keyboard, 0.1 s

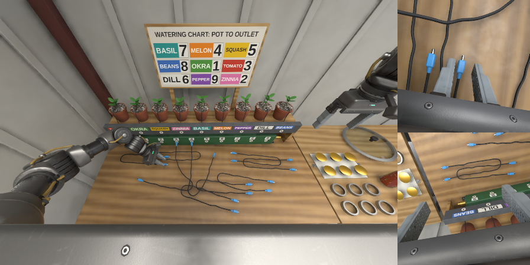R 467 341 302, 0 100 0, -100 0 0, 110. L -216 731 352, 48 87 -4, -7 0 -100, 27. Base. Head 0 52. Camera 782, 0 79 62, 100 0 0

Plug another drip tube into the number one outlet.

L> f7 e1
